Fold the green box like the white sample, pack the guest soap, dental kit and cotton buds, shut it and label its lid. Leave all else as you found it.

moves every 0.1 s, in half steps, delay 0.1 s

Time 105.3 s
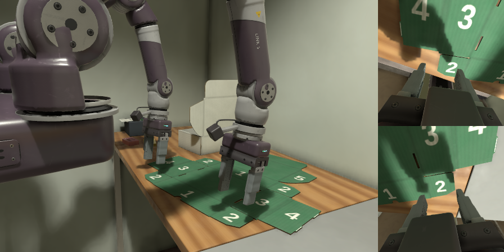C512 R528571383484599495564506424062e515449373 L474571448492599487565495424062e457450444

R499502497
hold
hold
hold
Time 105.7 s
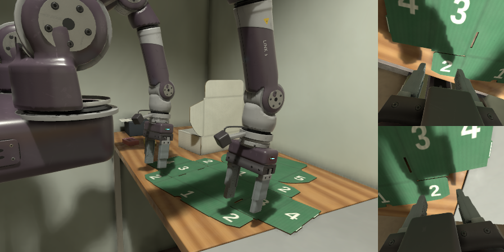C512 R530572381484599494565506424062e517450372 L475572446492599485565494424062e458451443

hold
hold
hold
R497530501 L498522499
R496556502 L498542499
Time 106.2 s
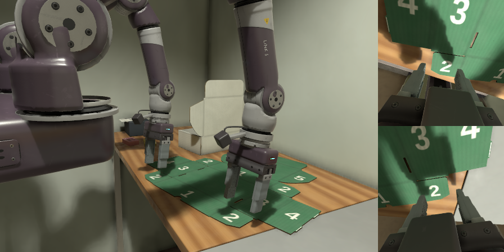C512 R530573381484599494565506424062e517450372 L475573446492599485565494424062e458451443

R496554502 L500544500
R496534502 L500532500
R496518499 L498516499
hold
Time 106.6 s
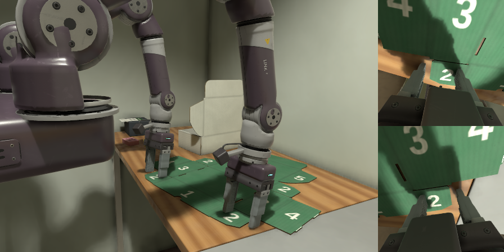C512 R529581382485599494565505424062e520458375 L476580446492599486565494424062e461458444

hold
R488508507 L505506489
R483506515 L512506482
R483506515 L511504483
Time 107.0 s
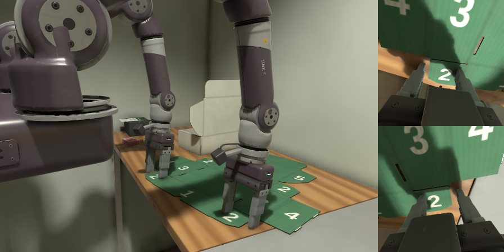C512 R529581383486599493565504424063e519458375 L476580445492599487565495424063e462458444

R489504510 L508504491
R493500503498500499500 L503498495501500503500
R493492503495500497500 L503490495504500505500
R491474506497498498500 L504474493505500503500
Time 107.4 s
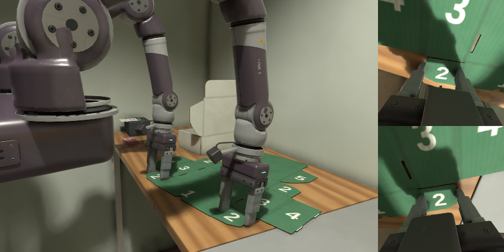C512 R527581384487599492564502424063e518458377 L477579443489599488565498424063e463458442

R487458508 L509458489
R481452514502500501500 L516452482
R481458519 L518458480497502498500
R497488501506500506500 L503486499493502493500
